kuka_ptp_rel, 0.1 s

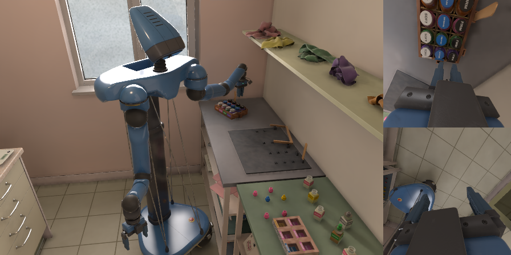R joints 45 1 116 0 -113 -45, 336 -470 832, 5 -5 -100, 0 -100 5, 94. L joints 101 67 42 0 -108 66, -46 865 1038, 0 0 -100, 22 97 0, 20. Torso joints 641. Base. Camera 1151 -897 1947, -61 61 -50, 71 70 -2

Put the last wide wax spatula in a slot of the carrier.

R: PTP_REL {A1 0.01, A2 -0.22, A3 0.46, A4 0.01, A5 -0.13, A6 -0.01}
L: PTP_REL {A1 0.12, A2 0.53, A3 -1.34, A4 0.07, A5 0.72, A6 -0.09}
SET_base({forward 12.3, left -10.0, turn_left 0.00})
